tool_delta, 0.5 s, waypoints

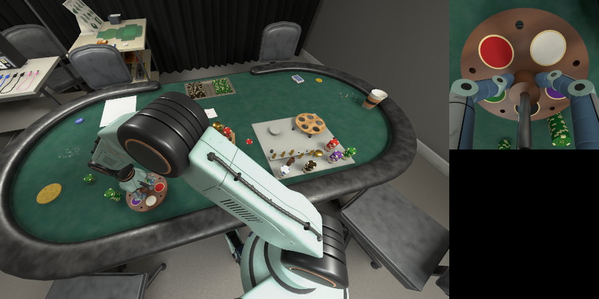R -350 642 228, 0 100 1, -81 0 -59, 30, tips 0 -22 145, 20 12 145, -20 12 146. Base. Camera 1477, 0 83 56, 100 0 0

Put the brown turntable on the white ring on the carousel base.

R500501515500500500486t500508497i490494495m510494495 B500500500
